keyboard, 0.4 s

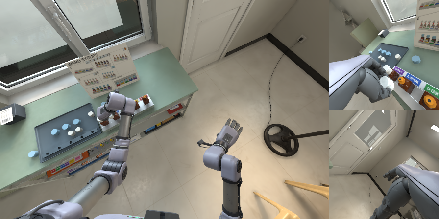R 325 671 142, 42 85 33, 49 -52 70, 96, tips 15 -12 123, 26 105 124, 5 106 125, -16 106 122, -40 102 103. L -339 733 251, 0 100 0, 99 0 15, 26, tips 15 -26 124, 22 -67 125, 5 -68 125, -12 -42 56, -28 -39 52. Base. Camera 916, 0 93 36, 100 0 0

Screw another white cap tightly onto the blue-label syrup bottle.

L> a11 f11 w25 x15
